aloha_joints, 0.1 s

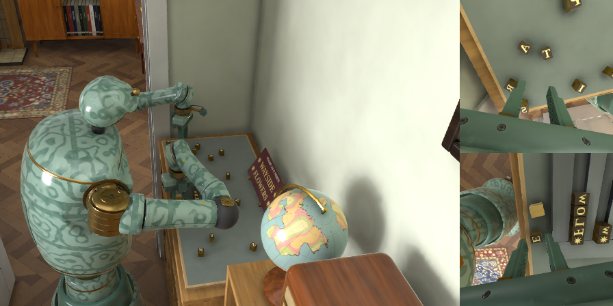R joints 89 10 -87 118 -140 118 -25, 332 17 904, 0 1 -100, 100 5 0, 29. L joints 46 62 -25 111 129 -141 -128, 442 385 918, 0 -1 -100, -59 -81 1, 35. Torso joints 270. Base. Camera 58 -1117 1941, 30 76 -58, 94 -33 5
[0.800, 1.086, -0.441, 1.944, 2.247, -2.468, -2.238, 0.32, 1.545, 0.171, -1.520, 2.062, -2.439, 2.061, -0.435, 0.26, 0.270, 0.000, 0.000, 0.000]

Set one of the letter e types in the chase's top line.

[0.691, 1.063, -0.268, 1.841, 2.223, -2.542, -2.663, 0.32, 1.545, 0.172, -1.519, 2.062, -2.439, 2.061, -0.437, 0.26, 0.270, 0.000, 0.000, 0.000]
